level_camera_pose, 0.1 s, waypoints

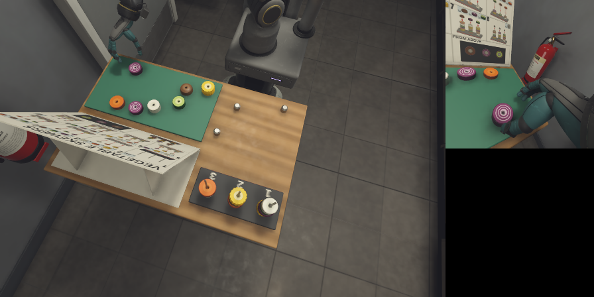R -307 625 558, 16 92 -36, -92 0 -40, 59, tips 13 4 105, 18 75 106, 4 75 105. Base. Camera 690, 1 94 34, 100 -1 0
R423656390516592464408500460059t500500500i500500500m500500500 B500500500

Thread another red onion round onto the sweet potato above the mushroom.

R424658388516592464408500460059t499500500m499500500
